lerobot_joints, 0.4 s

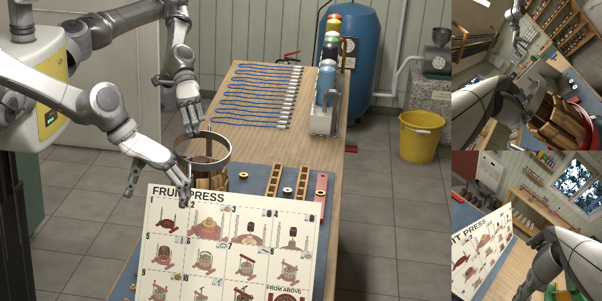R joints -6 134 -4 129 85 -28 57, 535 -425 363, 0 0 -100, 100 0 0, 104, tips 9 -10 133, 25 112 135, 7 113 135, -11 113 131. L joints 84 75 -100 140 15 -20 58, 500 69 278, 31 -26 -92, -25 91 -34, 0, tips 18 -47 132, 23 -62 133, 4 -60 132, -11 -44 72. Torso joints 833. Base. Camera 898 -1660 1110, -15 88 -45, 98 18 2
{"right_j1.pos": -5.8, "right_j2.pos": 133.7, "right_j3.pos": -3.6, "right_j4.pos": 129.1, "right_j5.pos": 85.2, "right_j6.pos": -28.5, "right_j7.pos": 56.8, "right_grip.pos": 100, "right_thumb_x.pos": 8.8, "right_thumb_y.pos": -10.0, "right_thumb_z.pos": 133.1, "right_index_x.pos": 24.9, "right_index_y.pos": 112.2, "right_index_z.pos": 134.9, "right_middle_x.pos": 6.5, "right_middle_y.pos": 112.7, "right_middle_z.pos": 135.3, "right_ring_x.pos": -11.4, "right_ring_y.pos": 113.1, "right_ring_z.pos": 131.3, "left_j1.pos": 83.6, "left_j2.pos": 75.0, "left_j3.pos": -99.9, "left_j4.pos": 139.9, "left_j5.pos": 15.5, "left_j6.pos": -19.6, "left_j7.pos": 57.7, "left_grip.pos": 0, "left_thumb_x.pos": 18.1, "left_thumb_y.pos": -47.1, "left_thumb_z.pos": 132.5, "left_index_x.pos": 22.9, "left_index_y.pos": -61.6, "left_index_z.pos": 133.2, "left_middle_x.pos": 4.5, "left_middle_y.pos": -59.9, "left_middle_z.pos": 132.1, "left_ring_x.pos": -10.8, "left_ring_y.pos": -43.7, "left_ring_z.pos": 71.7, "t1.pos": 833.3, "forward.pos": 0.0, "left.pos": 0.0, "turn_left.pos": 0.0}

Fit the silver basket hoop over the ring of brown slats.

{"right_j1.pos": -5.6, "right_j2.pos": 133.7, "right_j3.pos": -3.8, "right_j4.pos": 129.3, "right_j5.pos": 85.0, "right_j6.pos": -28.5, "right_j7.pos": 56.9, "right_grip.pos": 100, "right_thumb_x.pos": 8.8, "right_thumb_y.pos": -9.9, "right_thumb_z.pos": 133.1, "right_index_x.pos": 24.9, "right_index_y.pos": 112.2, "right_index_z.pos": 134.9, "right_middle_x.pos": 6.5, "right_middle_y.pos": 112.7, "right_middle_z.pos": 135.4, "right_ring_x.pos": -11.4, "right_ring_y.pos": 113.0, "right_ring_z.pos": 131.4, "left_j1.pos": 79.8, "left_j2.pos": 74.7, "left_j3.pos": -98.4, "left_j4.pos": 139.6, "left_j5.pos": 12.8, "left_j6.pos": -19.3, "left_j7.pos": 57.7, "left_grip.pos": 0, "left_thumb_x.pos": 24.1, "left_thumb_y.pos": -74.6, "left_thumb_z.pos": 118.0, "left_index_x.pos": 21.7, "left_index_y.pos": -43.0, "left_index_z.pos": 124.0, "left_middle_x.pos": 5.5, "left_middle_y.pos": -44.1, "left_middle_z.pos": 121.8, "left_ring_x.pos": -10.8, "left_ring_y.pos": -43.7, "left_ring_z.pos": 71.8, "t1.pos": 833.5, "forward.pos": 0.1, "left.pos": -0.1, "turn_left.pos": 0.0}
